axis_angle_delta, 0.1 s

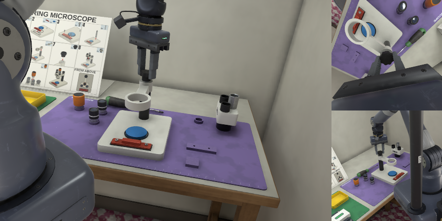R 529 88 947, 0 0 -100, 19 98 0, 35. Base. Camera -58 -331 1177, 78 46 -43, 54 -84 9

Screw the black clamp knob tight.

position: 0.0 0.0 -0.1; rotation: 0.00 0.00 -1.00 29.0; gripper: 2.7
